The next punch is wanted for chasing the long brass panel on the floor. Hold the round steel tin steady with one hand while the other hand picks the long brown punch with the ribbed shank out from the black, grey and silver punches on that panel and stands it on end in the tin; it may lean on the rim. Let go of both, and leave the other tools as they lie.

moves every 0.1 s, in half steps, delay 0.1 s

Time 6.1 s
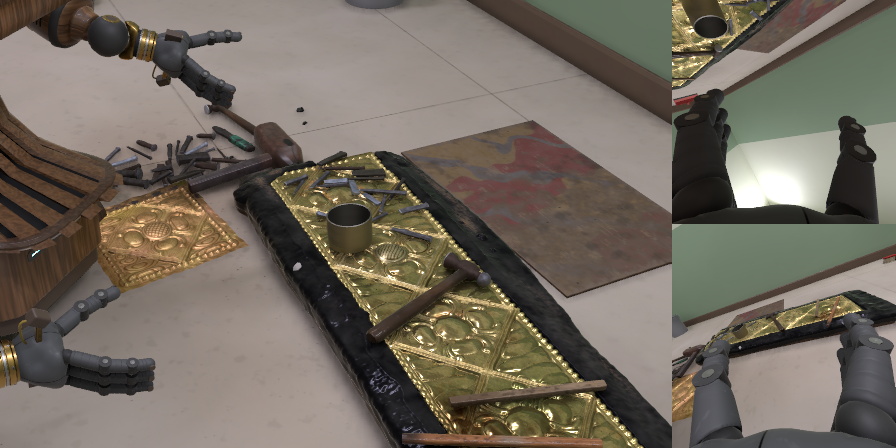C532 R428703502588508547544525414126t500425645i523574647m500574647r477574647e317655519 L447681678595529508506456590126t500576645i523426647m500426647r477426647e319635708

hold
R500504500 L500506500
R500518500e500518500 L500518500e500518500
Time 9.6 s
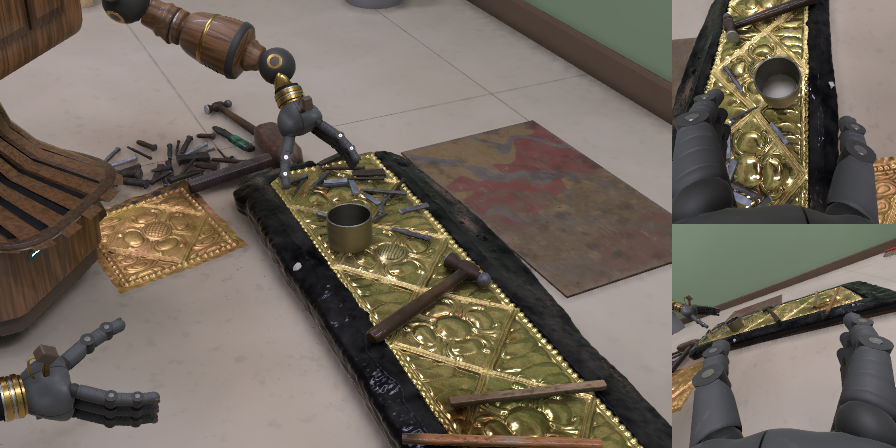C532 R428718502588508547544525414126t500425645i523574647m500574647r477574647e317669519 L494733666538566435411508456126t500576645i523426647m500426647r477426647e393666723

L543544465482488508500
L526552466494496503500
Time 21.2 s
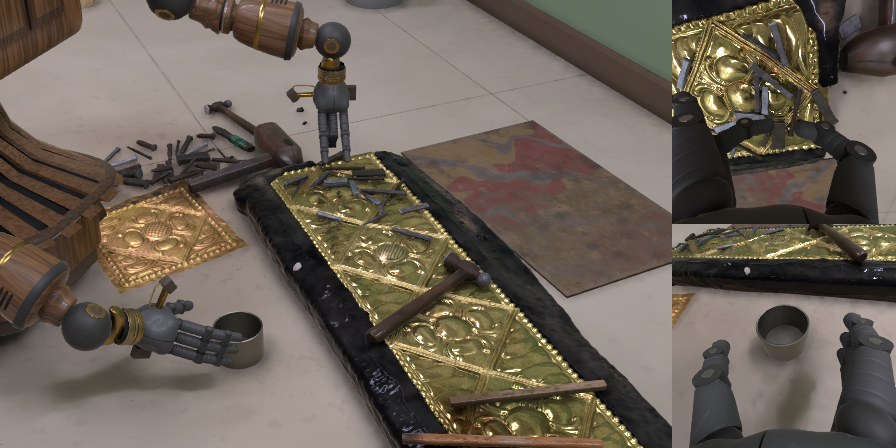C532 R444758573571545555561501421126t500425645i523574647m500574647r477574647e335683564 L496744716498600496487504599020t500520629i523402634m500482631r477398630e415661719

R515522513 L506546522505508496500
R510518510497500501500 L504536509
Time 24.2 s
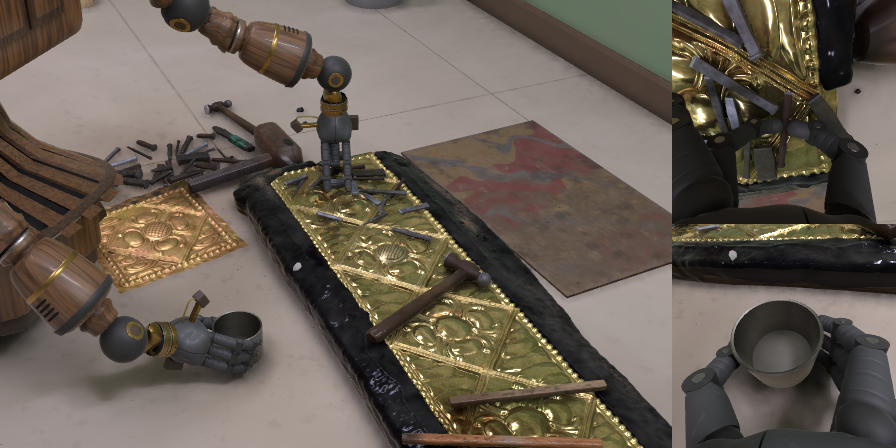C532 R454771581571545554561501421084t500444645i523543647m500545647r477544647e358680563 L498762719500600499492501600004t500513629i523397629m500491631r477398630e424663707

Lt500496498i500506505m500506497r500504504
Li500506505m500506497r500505504
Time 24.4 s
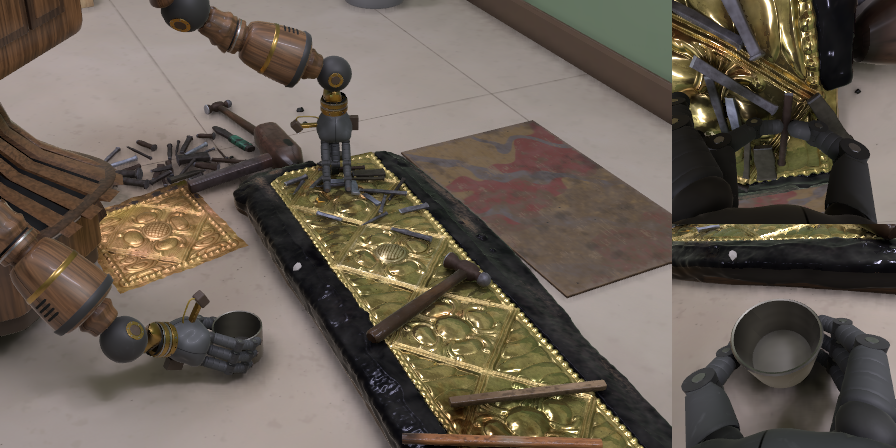C532 R454771581571545554561501421084t500444645i523543647m500545647r477544647e358680563 L498762719500600499492501600004t500513629i523401632m500492630r477401633e424663707

Lt500495497i500506505m500507496r500505504
Li500507505m500508496r500507505
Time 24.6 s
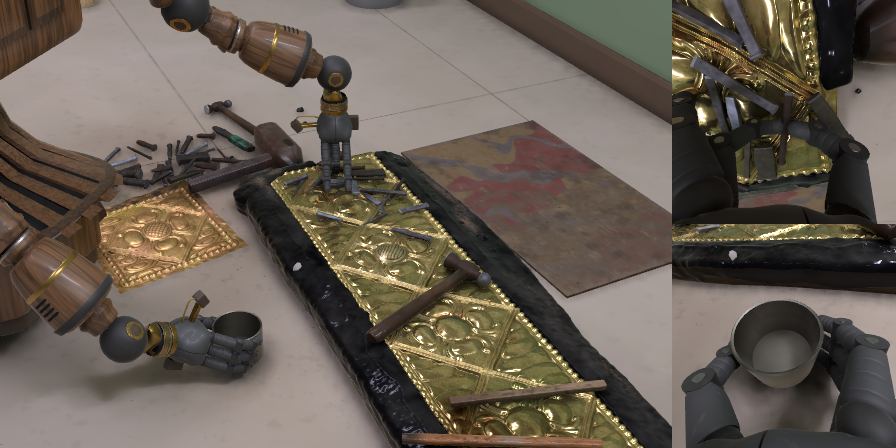C532 R454771581571545554561501421084t500444645i523543647m500545647r477544647e358680563 L498762719500600499492501600004t500513629i523404635m500492630r477402633e424663707

Lt500495497i500507504
L499498502i500507504
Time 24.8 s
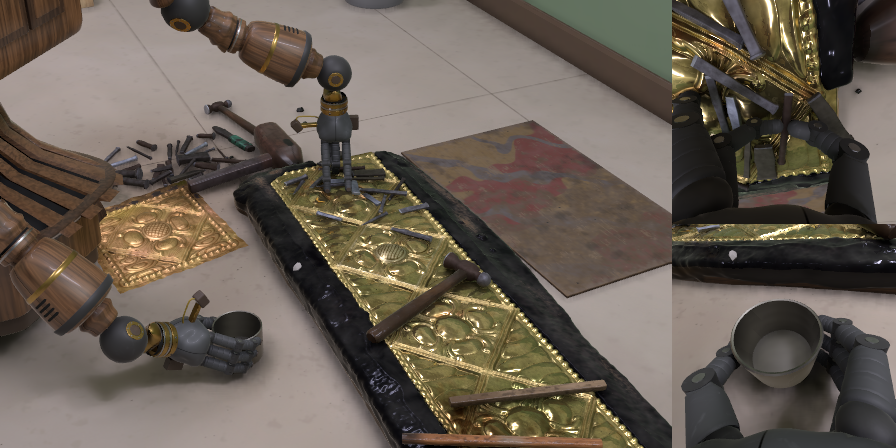C532 R454771581571545554561501421084t500444645i523543647m500545647r477544647e358680563 L498762719500600498492502600004t500513629i523408637m500492630r477403634e424663708

L499484502i500507504r500507505
L499468502i500507504
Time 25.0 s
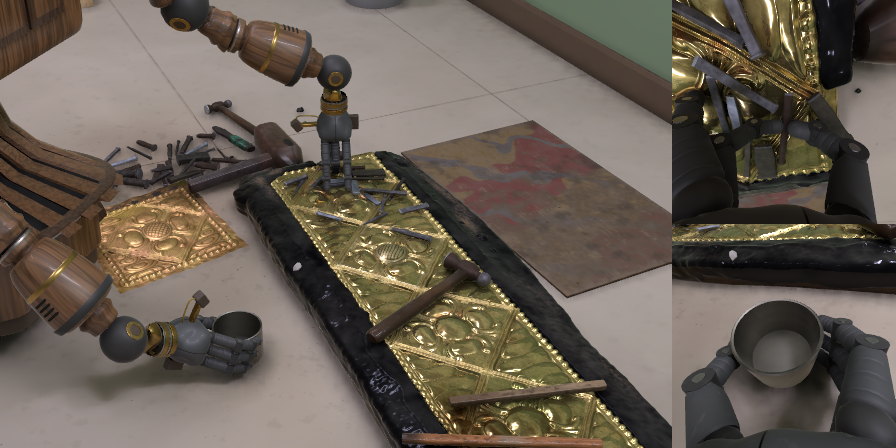C532 R454771581571545555561501421084t500443645i523543647m500544647r477544647e358680563 L498761719500600498492502600004t500513629i523413640m500492631r477407637e422663709

L502444501i500507504r500507504
L501424498i500507504r500507504
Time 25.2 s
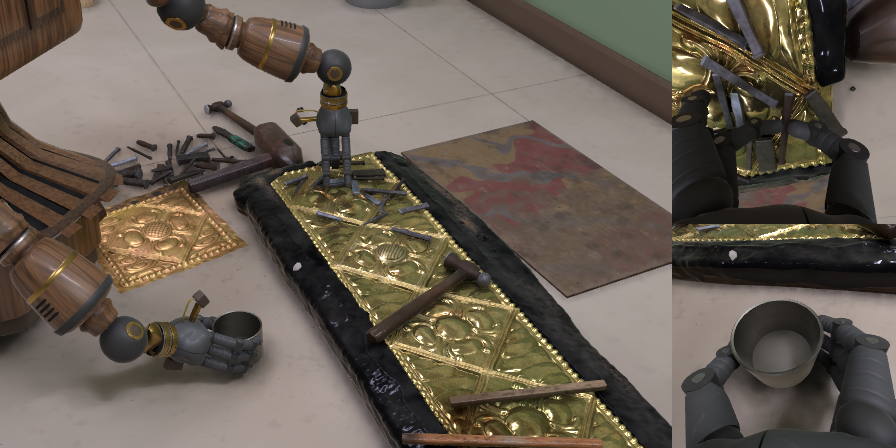C532 R454771581571545555561501421084t500443645i523543647m500544647r477544647e358680563 L498755719500600499492501600004t500513629i523417642m500492631r477411639e419663712

L497412485498494503500i500506503r500507504
L492412470493488508500r500507504
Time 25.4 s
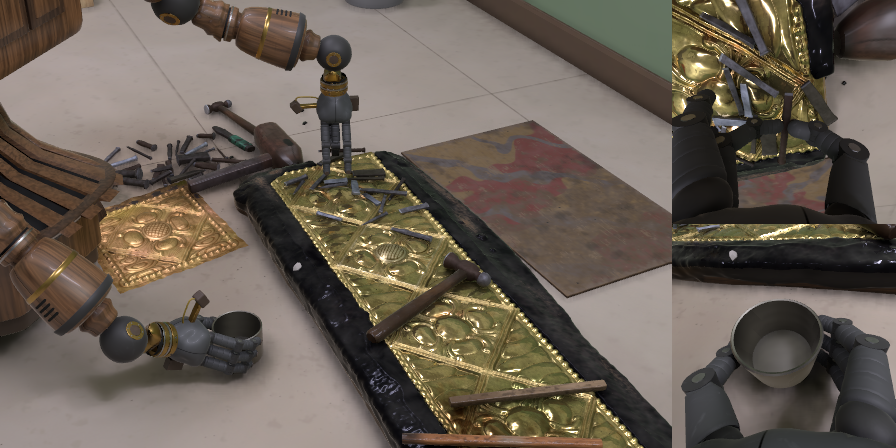C532 R454771581571545555561501421084t500443645i523543647m500544647r477544647e358680562 L497746718500600499490501600004t500513629i523421645m500492631r477415642e416661718

L486434451487482511500
L484460436483476513500
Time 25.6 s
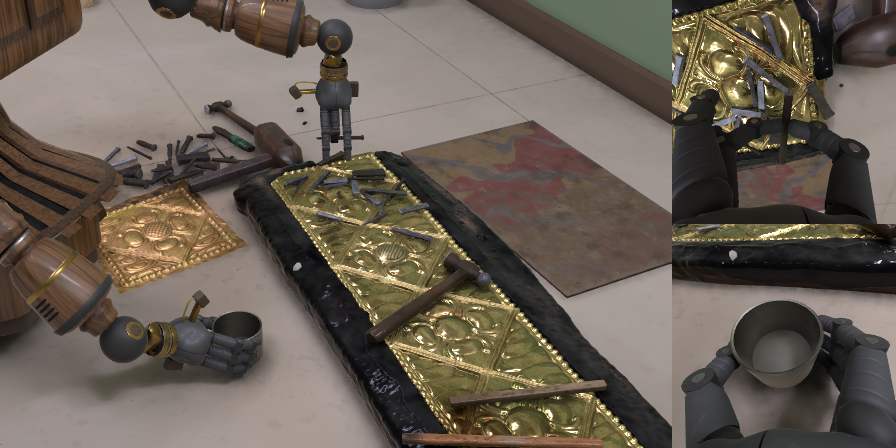C532 R454771581571545555561501421084t500443645i523543647m500544647r477544647e358680562 L496738713496600494484505599004t500513629i523422645m500492631r477419644e415660720

L481480427482472515500
L481488425483472518500
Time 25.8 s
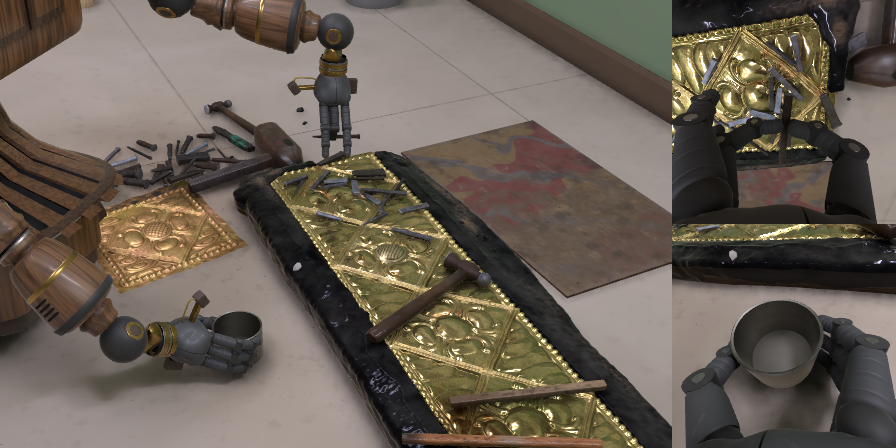C532 R454771581571545555561501421084t500443645i523543647m500544647r477544647e358680562 L494736705492599487473510596004t500513629i523422645m500492631r477420644e415661719

L481494425483472518500
L481496427482472515500
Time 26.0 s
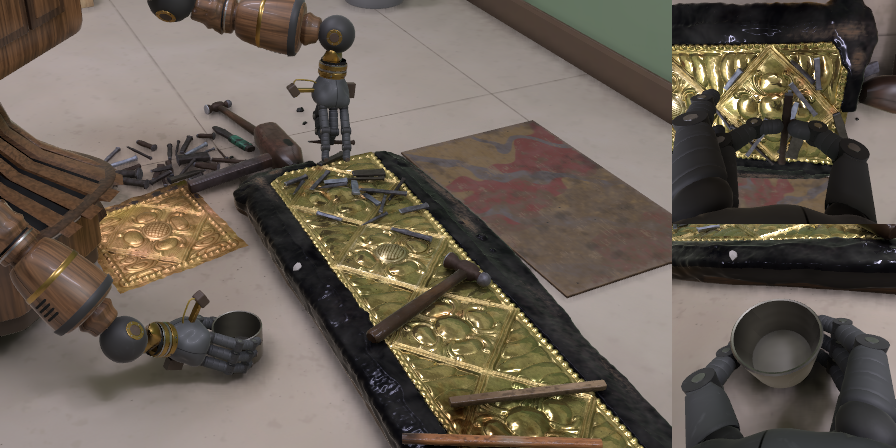C532 R454771581571545555561501421084t500443645i523543647m500544647r477544647e358680563 L492735696487597480462514592004t500513629i523422645m500492631r477420644e415662717

L480498426482472515500
L480500426482472515500
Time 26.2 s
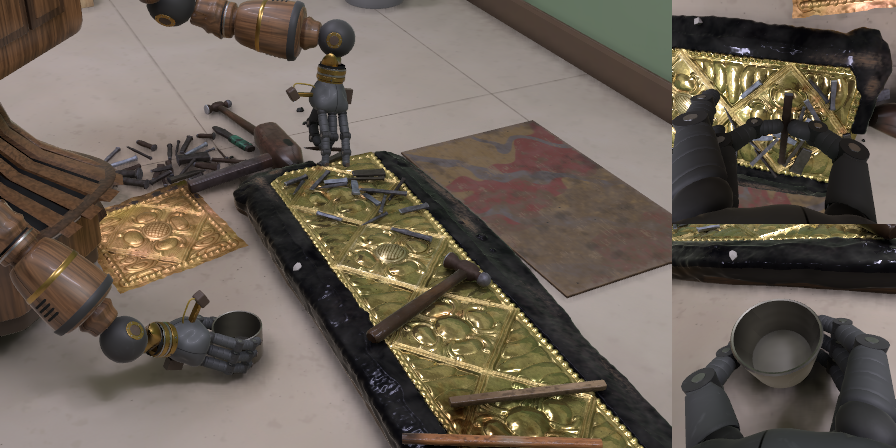C532 R454771581571545554561501421084t500443645i523543647m500544647r477544647e358680563 L490735690485595474454516587004t500513629i523422645m500492631r477420645e415663716

L481500427481472517500
L480498429481472517500
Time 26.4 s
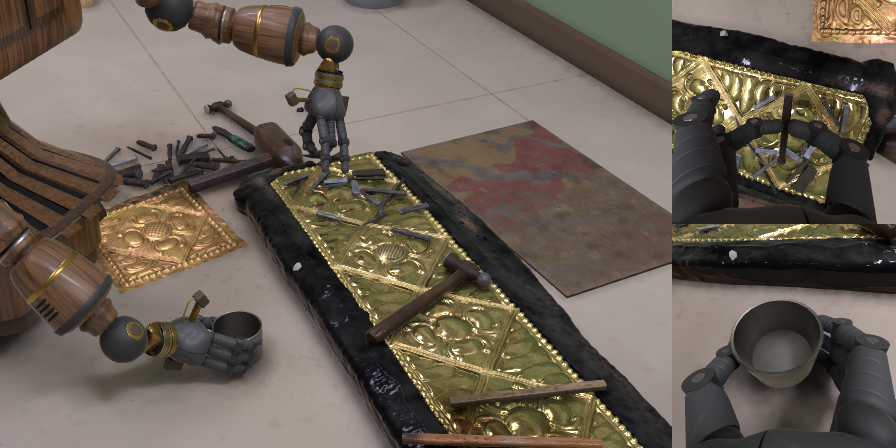C532 R454771581571545554561501421084t500443645i523543647m500544647r477544647e358680563 L488735682482592466444519581004t500513629i523422645m500492631r477420645e415665713

L480498426482472515500
L480500426484472516500
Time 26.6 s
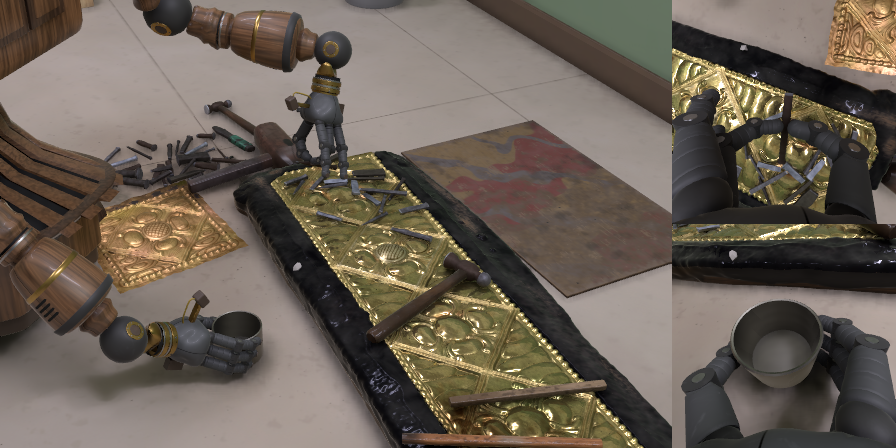C532 R454771581571545554561501421084t500443645i523543647m500544647r477544647e358680563 L485735672480588456432520571004t500513629i523422645m500492631r477420645e413667710

L480500426482472515500
L479500428482472515500
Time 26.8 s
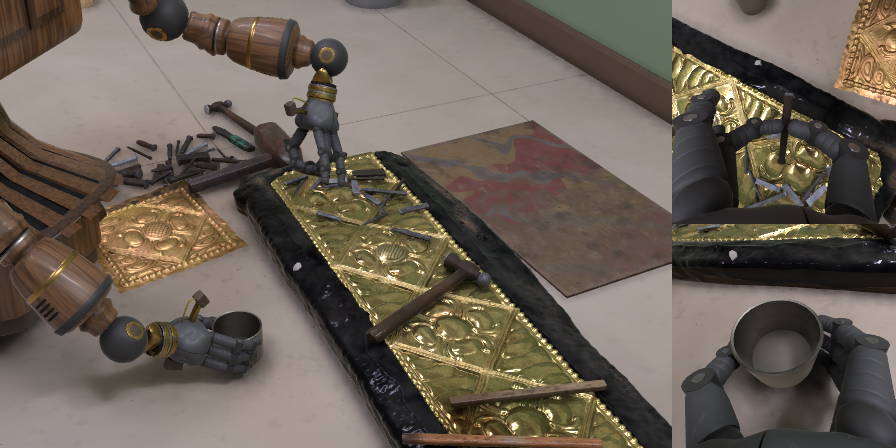C532 R454771581571545555561501421084t500443645i523543647m500544647r477544647e358680563 L483734663480583448424520562004t500513629i523422645m500492631r477420645e411669708

L477500427484472516500
L480498426482472515500
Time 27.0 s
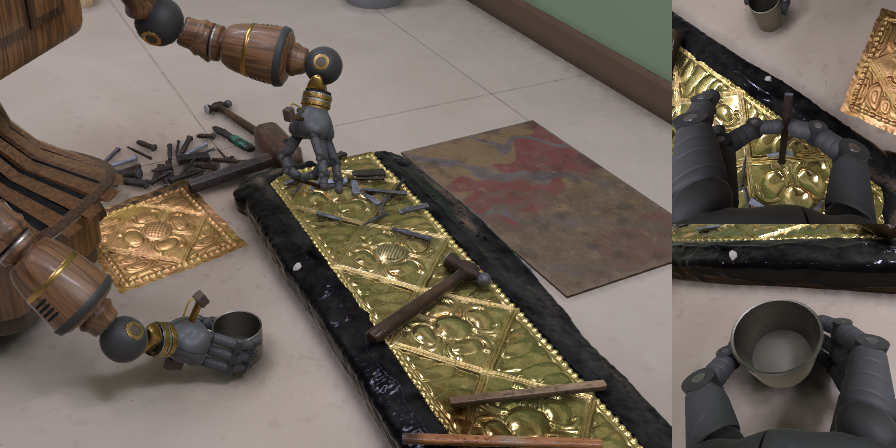C532 R454771581571545554561501421084t500443645i523543647m500544647r477544647e358680563 L481735657481580443418519555004t500513629i523422645m500492631r477420645e410670707

L479500428482472515500
L477500427482472515500
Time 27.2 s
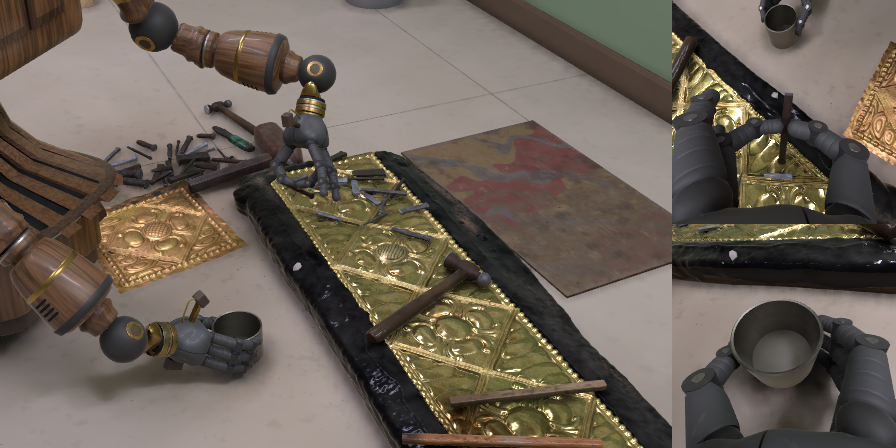C532 R454771581571545554561501421084t500443645i523543647m500544647r477544647e358680563 L478735647483574434411517542004t500513629i523422645m500492631r477420645e406673703

L478498425482472515500
L479500428484472516500
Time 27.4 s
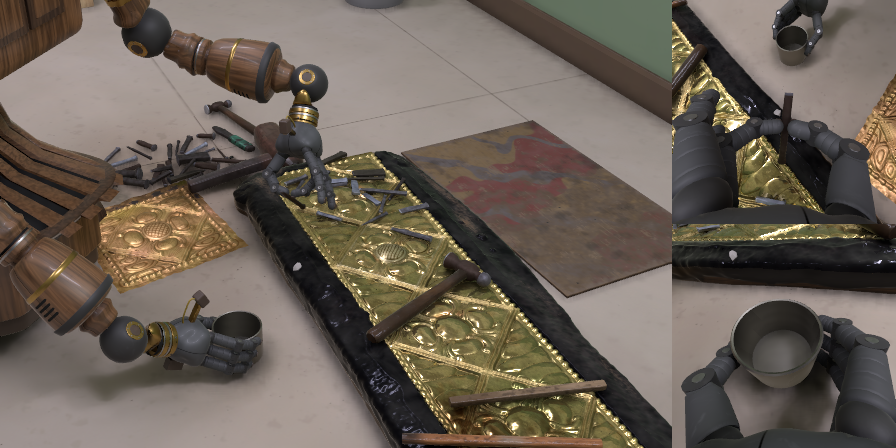C532 R454771581571545554561501421084t500443645i523543647m500544647r477544647e358680563 L476734641486570430407515533004t500513629i523422645m500492631r477420645e404674702

L480500426482472515500
L477500427482472515500
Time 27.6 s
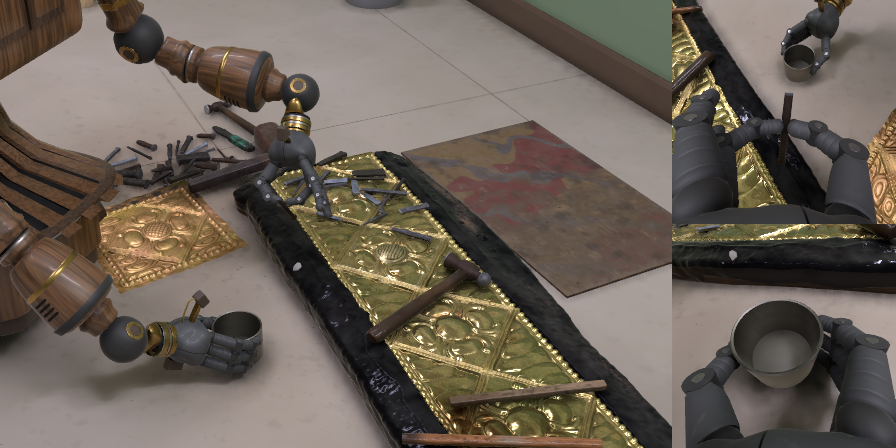C532 R454771581571545554561501421084t500443645i523543647m500544647r477544647e358680563 L474734632489564424403511522004t500513629i523422645m500492631r477420645e400676699

L477500427482472515500
L478500425482472515500
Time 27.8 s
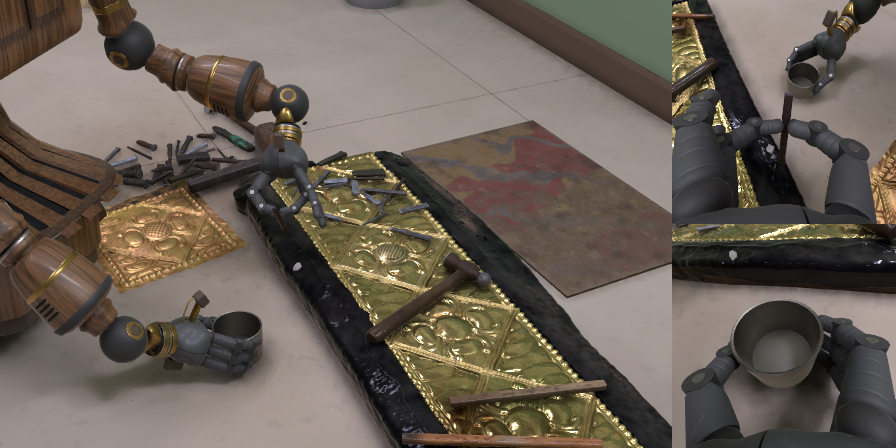C532 R454771581571545554561501421084t500443645i523543647m500544647r477544647e358680563 L471734622495557418400504508004t500513629i523422645m500492631r477420645e394679693

L478500425484472516500
L477500427484470516500
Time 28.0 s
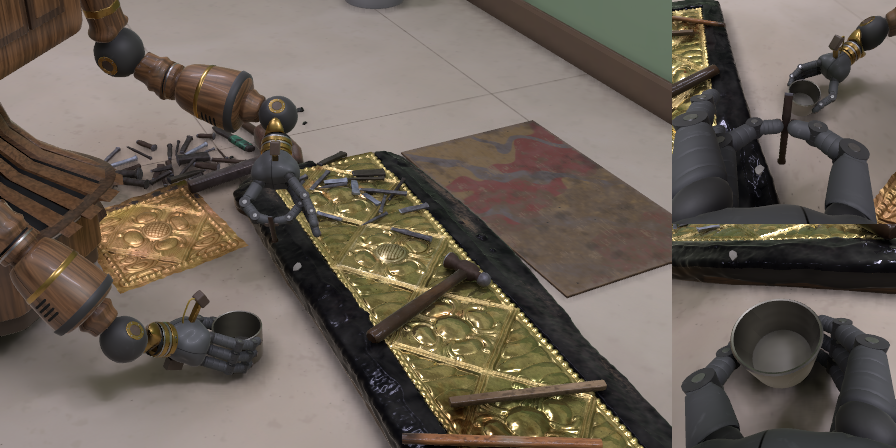C532 R454771581571545554561501421084t500443645i523543647m500544647r477544647e358680563 L469734614501552414400498498004t500513629i523422645m500492631r477420645e389681689

L478500425482470515500
L477504423482472515500
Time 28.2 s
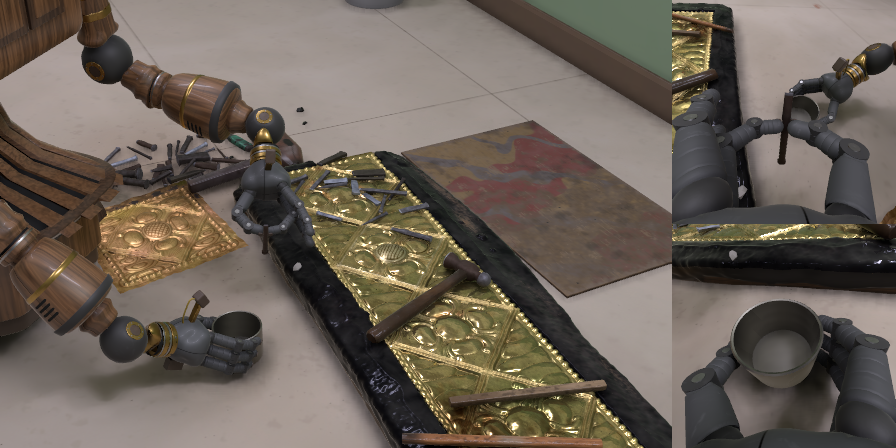C532 R454771581571545554561501421084t500443645i523543647m500544647r477544647e358680563 L466734605508546412401492487004t500513629i523422645m500492631r477420645e384682683

L480508422485474514500
L479514424485474514500
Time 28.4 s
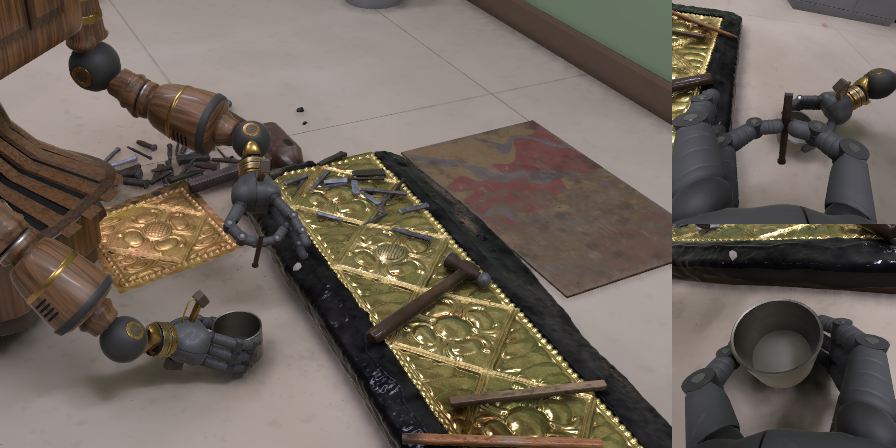C532 R454771581571545554561501421084t500443645i523543647m500544647r477544647e358680563 L464735597515541410404485477004t500513629i523422645m500492631r477420645e380683677

L485518429486478513500
L491524440490482510500
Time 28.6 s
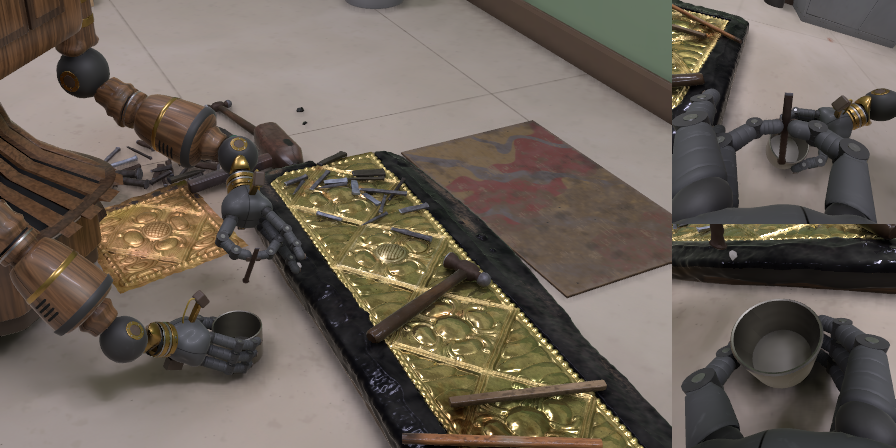C532 R454771581571545554561501421084t500443645i523543647m500544647r477544647e358680563 L463736590519538410406480471004t500513629i523422645m500492631r477420645e377683673

L496526454494488506500
L499524469496494502500
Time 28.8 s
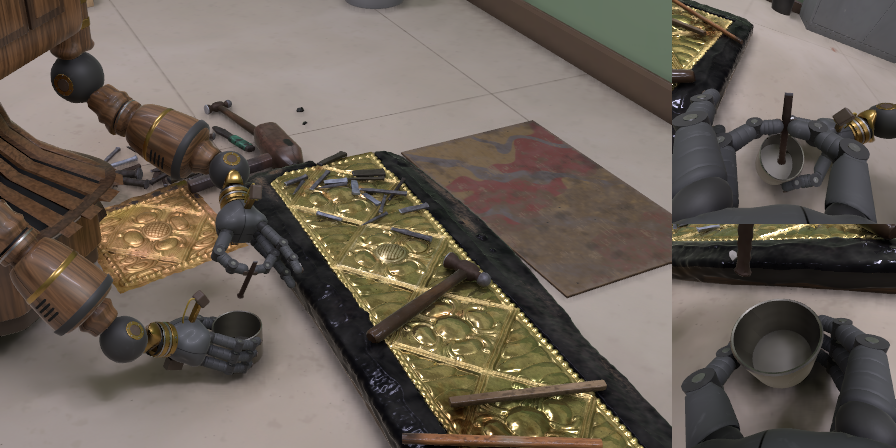C532 R454771581571545554561501421084t500443645i523543647m500544647r477544647e358680563 L462740583524535410409475466004t500513629i523422645m500492631r477420645e376683666

L500514484
hold
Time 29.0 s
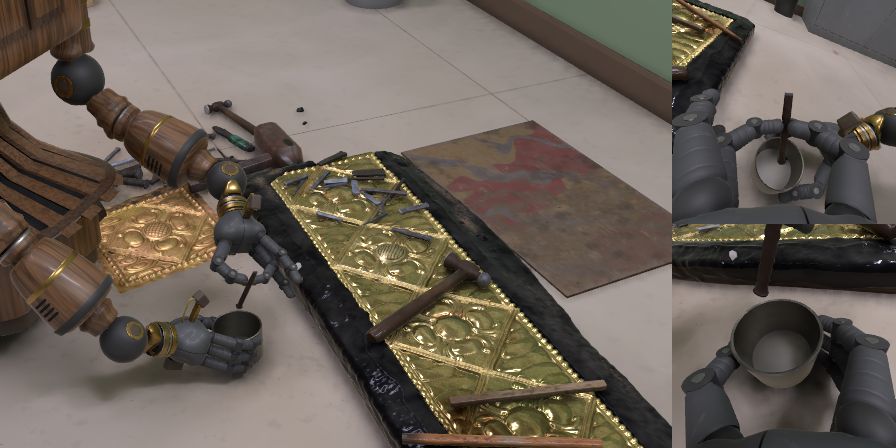C532 R454771581571545554561501421084t500443645i523543647m500544647r477544647e358680563 L462742582525535410410475465004t500513629i523422645m500492631r477420645e377682664

hold
hold
L502514497498496496500
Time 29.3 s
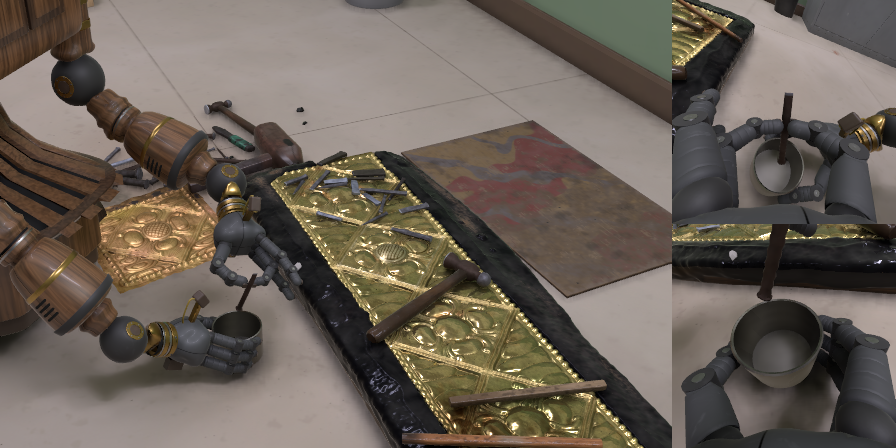C532 R454771581571545554561501421084t500443645i523543647m500544647r477544647e358680563 L462742581525535410410475465004t500513629i523422645m500492631r477420645e377682664

L500528491493490492500
L501540487493488489500
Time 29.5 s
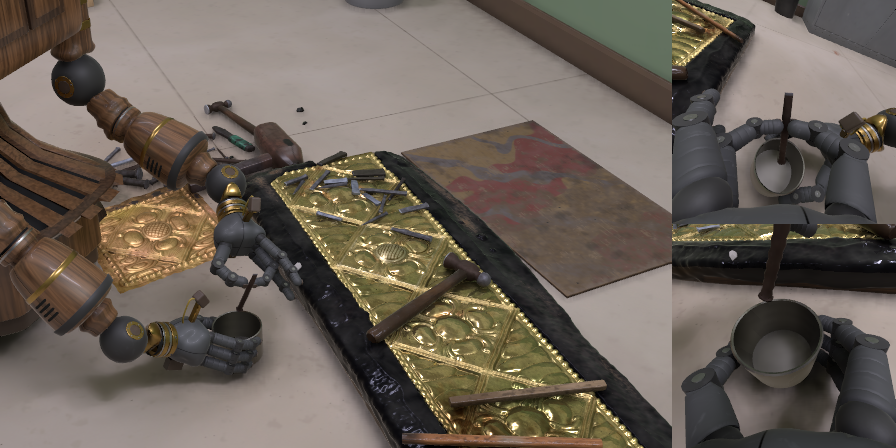C532 R454771581571545554561501421084t500443645i523543647m500544647r477544647e358680563 L462743581526534410410476465004t500513629i523422645m500492631r477420645e378682663

L501550487491486488500
L500554488492486491500
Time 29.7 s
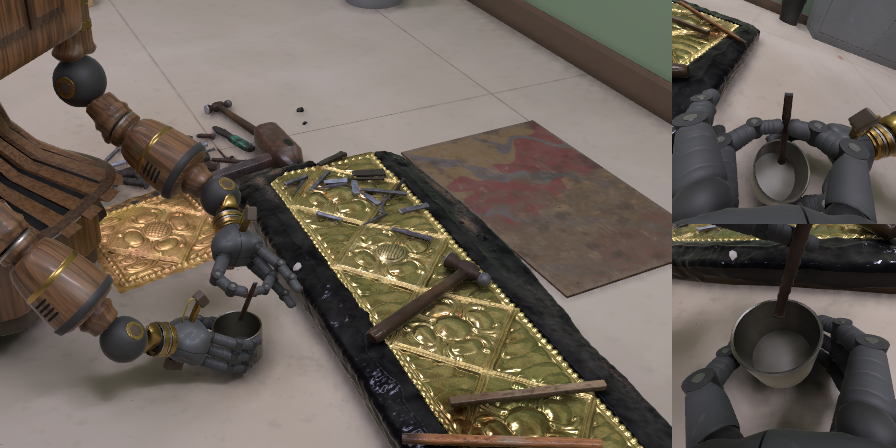C532 R454771581571545554561501421084t500443645i523543647m500544647r477544647e358680563 L462747579532530410410478461004t500513629i523422645m500492631r477420645e379682662

L500552491495490493500
L501544494497494494500
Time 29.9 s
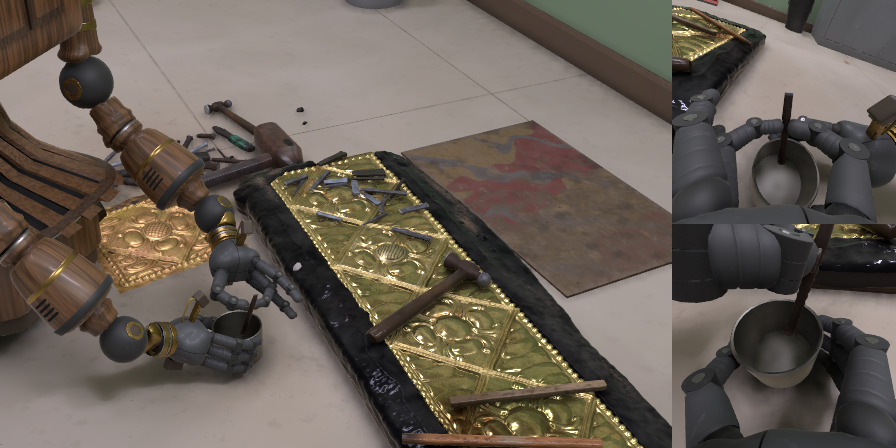C532 R454771581570545554561501421084t500443645i523543647m500544647r477544647e358680563 L463753578538525411412480457004t500513629i523422645m500492631r477420645e383682659

L500536496498496496500
L499528497
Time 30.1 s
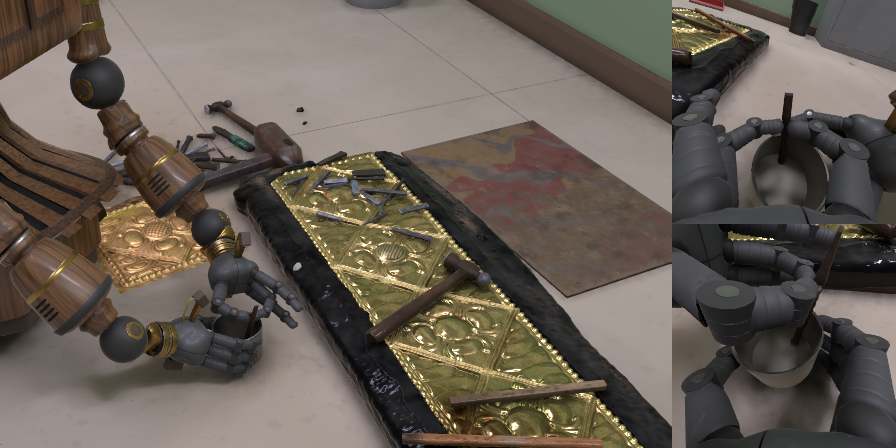C532 R454771581570545554561501421084t500443645i523543647m500544647r477544647e358680563 L463759577541522411413482455004t500513629i523422645m500492631r477420645e392680656

L500520500
L502510501503500499500
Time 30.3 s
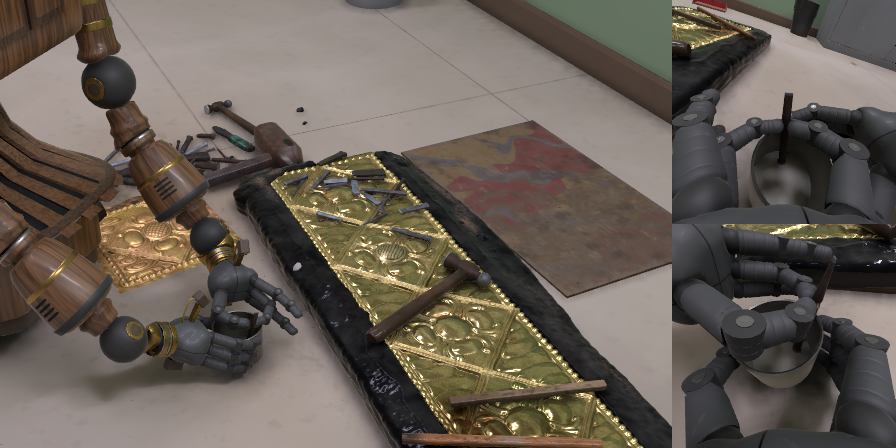C532 R454771581571545554561501421084t500443645i523543647m500544647r477544647e358680563 L463761577541522412413482455004t500513629i523422645m500492631r477420645e395680655

hold
hold
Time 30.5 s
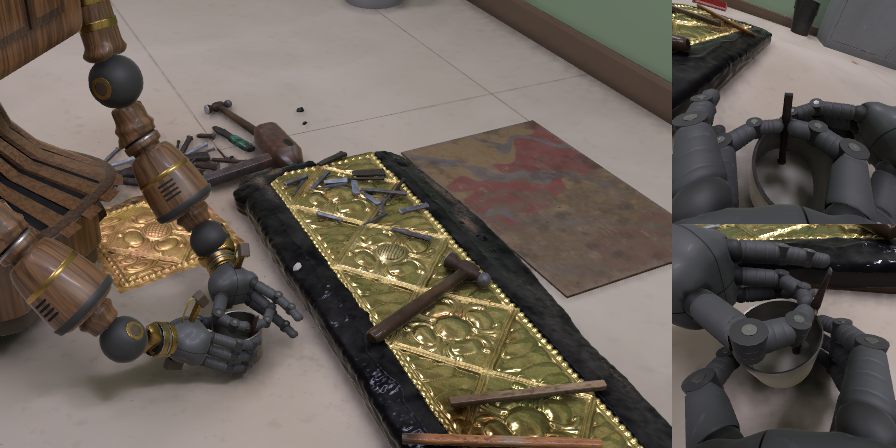C532 R454771581571545554561501421084t500443645i523543647m500544647r477544647e358680563 L463763577542522412413482454004t500513629i523422645m500492631r477420645e397679654

Lt500496498m500507496
Lt500499500m500502499
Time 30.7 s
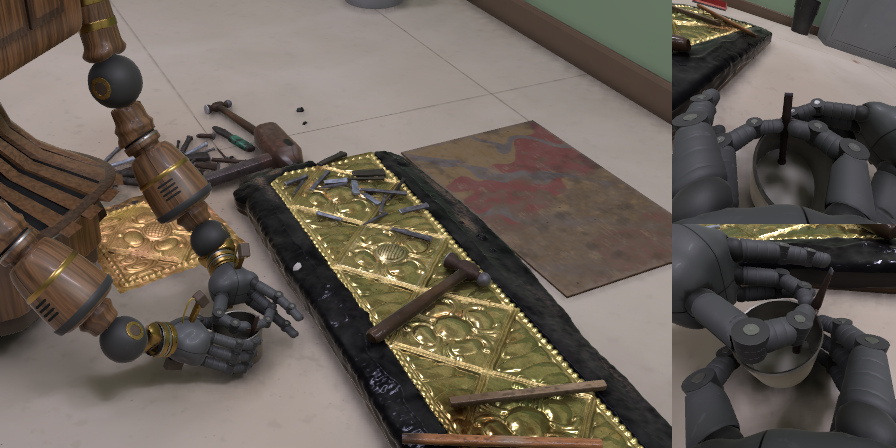C532 R454771581571545554561501421084t500443645i523543647m500544647r477544647e358680562 L463763577541523412413482454004t500513629i523422645m500492631r477420645e397679654

Lt500501500m500499500
Lt500502500m500498500
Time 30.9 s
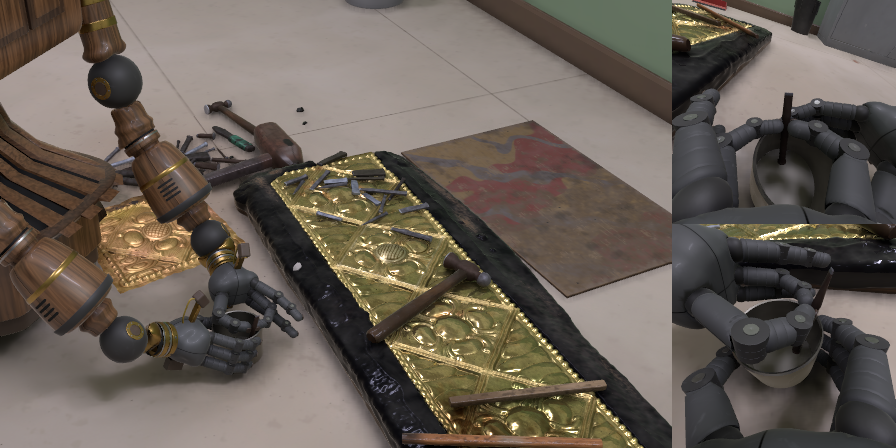C532 R454771581571545554561501421084t500443645i523543647m500544647r477544647e358680562 L463763577541523412413482454004t500513629i523422645m500492631r477420645e397679654

Lt500504500m500496500
Lt500509500i500491495m500489500r500492495
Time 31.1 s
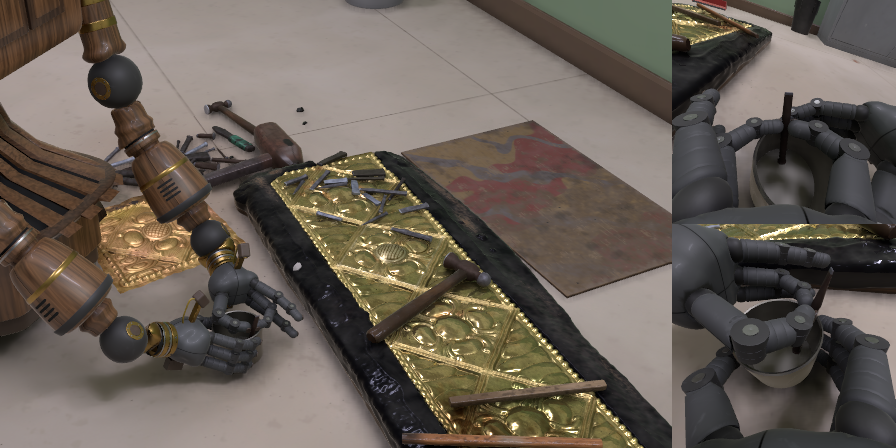C532 R454771581571545554561501421084t500443645i523543647m500544647r477544647e358680563 L463763577541523412413482454005t500514629i523422645m500491631r477420645e397679654

Li500486492m500489500r500487492
Li500486492r500486492
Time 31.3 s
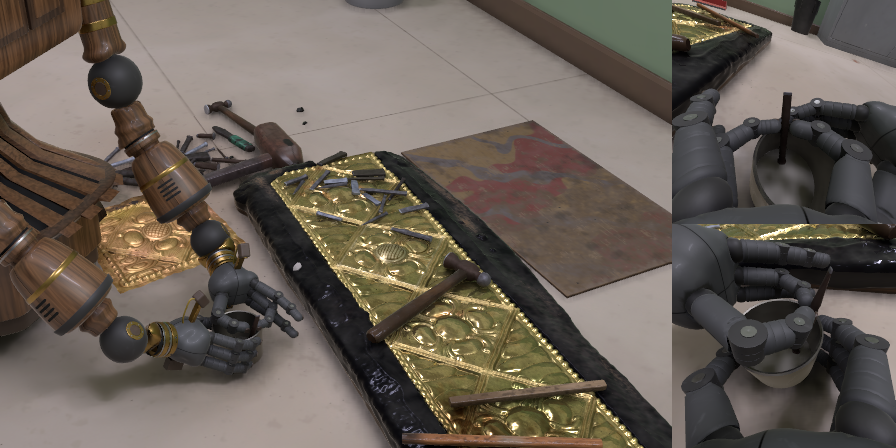C532 R454771581571545554561501421084t500443645i523543647m500544647r477544647e358680563 L463763577541523412413482454016t500519629i523418643m500485631r477416642e397679654

Li500487492r500486490
Li500489492r500490492
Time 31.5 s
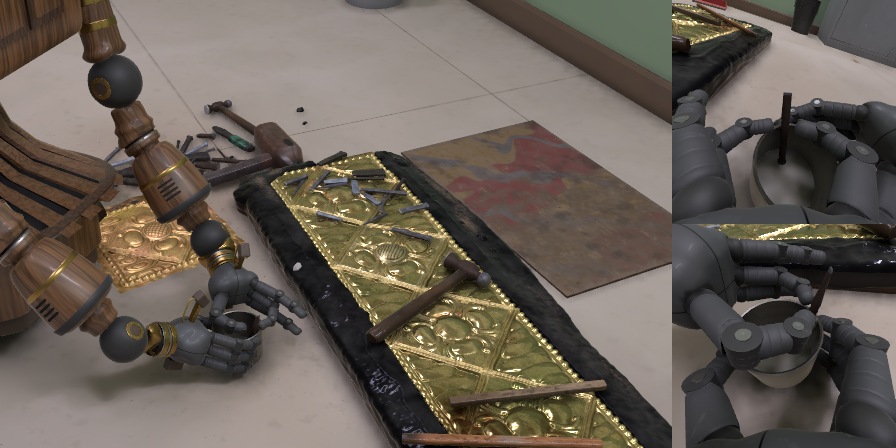C532 R454771581571545554561501421084t500443645i523543647m500544647r477544647e358680563 L463763577541523412413482454023t500522629i523411639m500481631r477409638e397679654

Li500491493r500493494
hold
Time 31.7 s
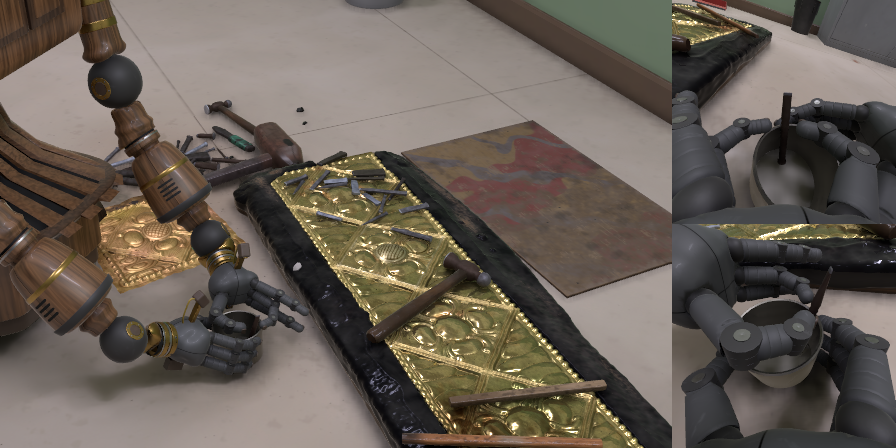C532 R454771581571545554561501421084t500443645i523543647m500544647r477544647e358680563 L463763577541523412413482454026t500522629i523403634m500479631r477402633e397679654

Li500497497r500498498
hold
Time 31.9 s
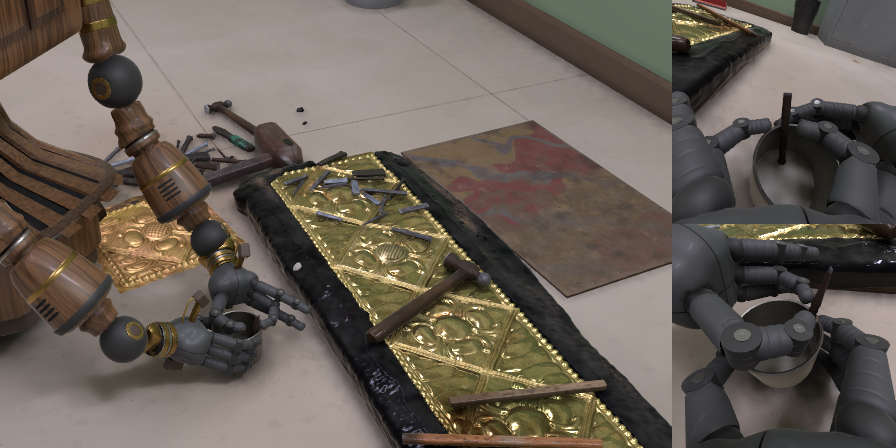C532 R454771581571545554561501421084t500443645i523543647m500544647r477544647e358680563 L463763577541523412413482454026t500523629i523399630m500479631r477399630e397679654

Li500499499
hold
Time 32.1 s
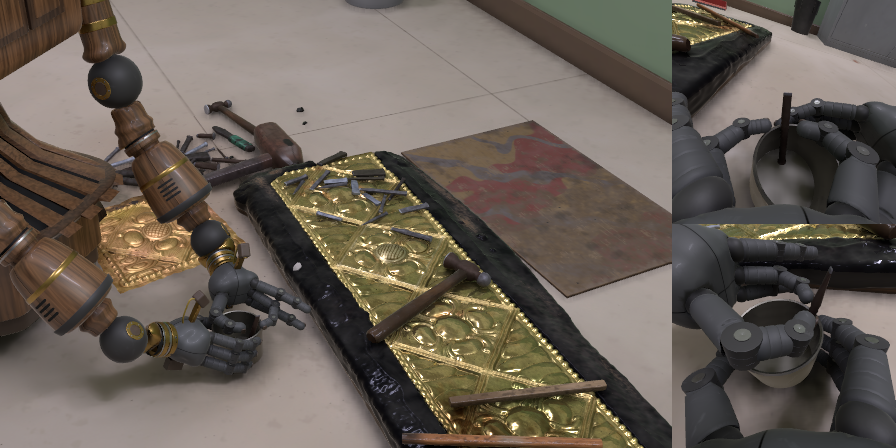C532 R454771581571545554561501421084t500443645i523543647m500544647r477544647e358680563 L463763577541523412413482454026t500523629i523397629m500479631r477398629e397679654

Lr500499500
Rt500512501i500494499m500494500r500494499 L497498501
Rt500504501i500498500m500498500r500498500 L495492509504504500500
R498500499t500499500i500501500m500501500r500501500 L491484516510510499500
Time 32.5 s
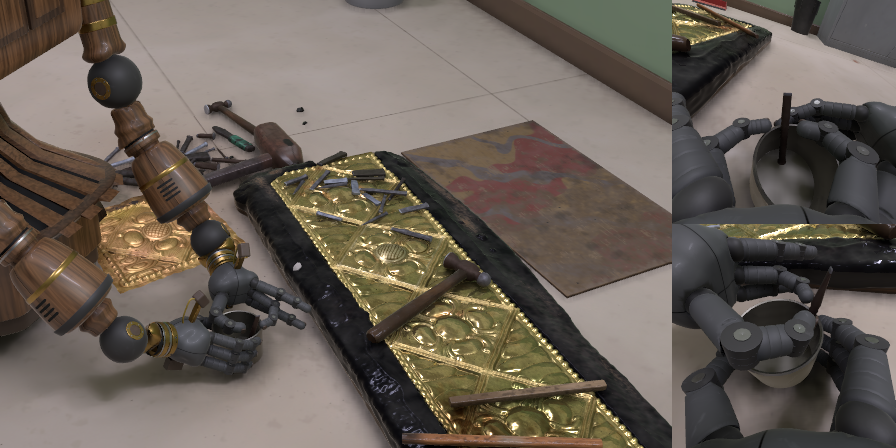C532 R454771581571545554561501421084t500443645i523543647m500544647r477544647e358680563 L463763577541523412413482454026t500523629i523397629m500479631r477397629e397679654

R497498498t500498500i500502500m500502500r500502500 L489478524517516498500
R494496494t500497500i500503500m500503500r500503500 L488476530522518498500
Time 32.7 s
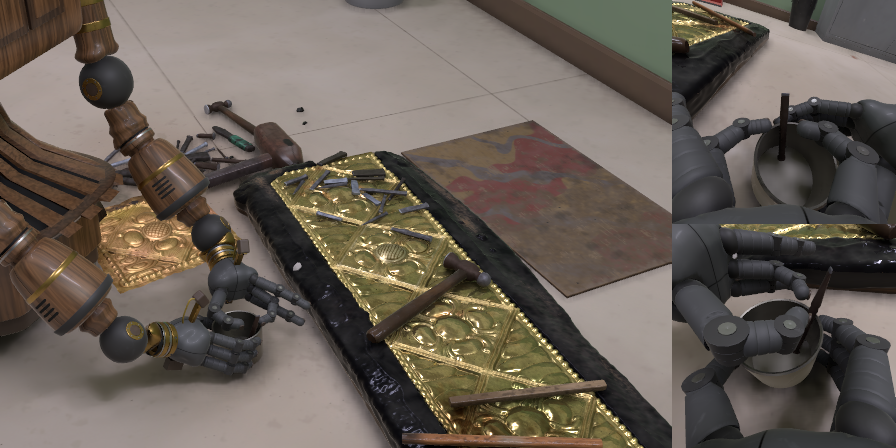C532 R454771580571545555561501421086t500442645i523544647m500546647r477545647e358681563 L461760579537527411410485458026t500523629i523397629m500479631r477397629e387681659

R485486487t500496500i500504500m500504500r500504500 L485478535527520497500
R473474478t500491500i500515500m500513500r500514500 L483482534527522497500
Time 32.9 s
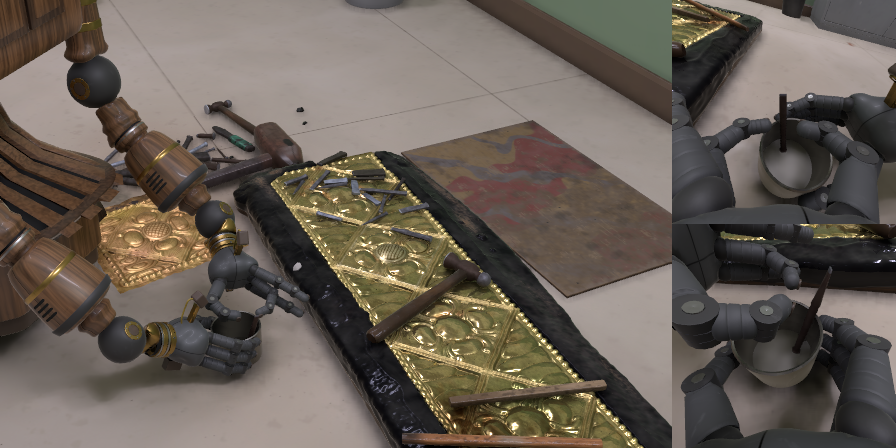C532 R453771580570545555561501421088t500441645i523545647m500547647r477546647e357681563 L460759582532533411408488462026t500523629i523397629m500479631r477397629e384682661

R459458470t500485499i500522500m500520500r500521500 L484488532527524497500
R452444463t500486500i500519501m500521500r500519501 L484494532526522499500
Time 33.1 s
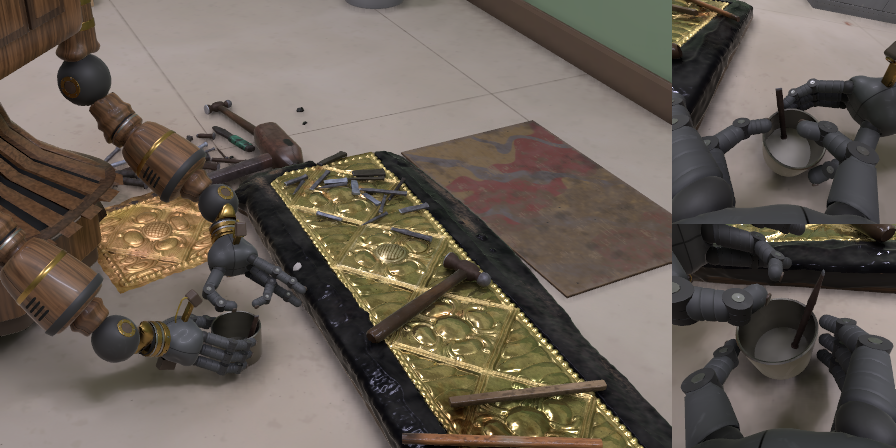C532 R451768578570546554561501421096t500438645i523550647m500551647r477550647e351682563 L458757586526542413405493469026t500523629i523397629m500479631r477397629e379683665

R450434462t500490500 L486498529523518499500
R453430462t500496500i500508499m500508499r500508499 L487500523522516498500
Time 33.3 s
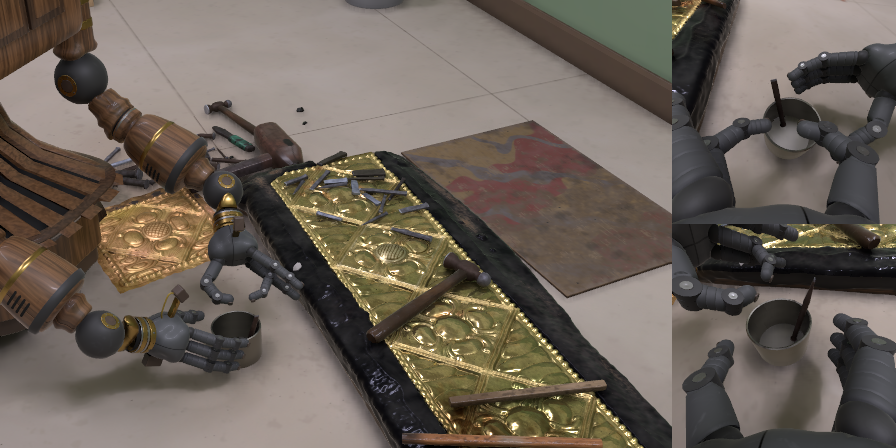C532 R445762574570546554561501421121t500428645i523566647m500566647r477566647e341683564 L456756589519551416403496476026t500523629i523397629m500479631r477397629e378683667

R460434468r500505499 L488502516517514498500
R468440475 L491502511512512500500
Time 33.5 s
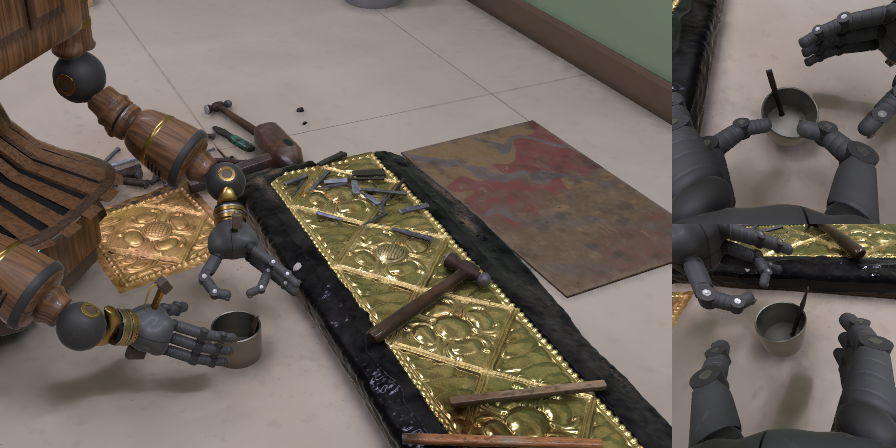C532 R440755569570546554561501421126t500424645i523570647m500573647r477570647e331683564 L455756592514557419402499482026t500523629i523397629m500479631r477397629e377683668

R476452482 L496500507
R482464487
